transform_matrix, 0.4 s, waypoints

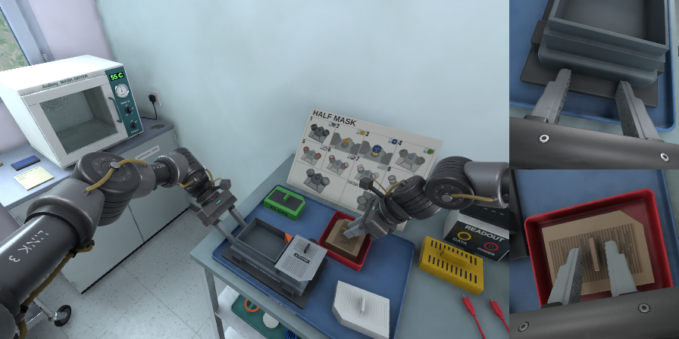R 608 -230 919, 25 43 -87, 86 -51 0, 25. L 600 88 889, -39 -67 -64, -86 51 0, 49. Base. Camera 134 6 1479, 79 6 -61, 7 -100 0
right matrix: 0.441 0.861 0.254 0.608 0.748 -0.509 0.425 -0.230 0.495 0.002 -0.869 0.919; gripper: 0.025
left matrix: -0.323 -0.862 -0.390 0.600 -0.548 0.506 -0.666 0.088 0.772 -0.001 -0.636 0.889; gripper: 0.049
base: 0.000 0.000 0.000

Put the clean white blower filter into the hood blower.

right matrix: 0.305 0.933 0.190 0.590 0.828 -0.358 0.431 -0.226 0.471 0.026 -0.882 0.973
left matrix: -0.328 -0.862 -0.386 0.600 -0.556 0.506 -0.660 0.088 0.764 -0.002 -0.645 0.881
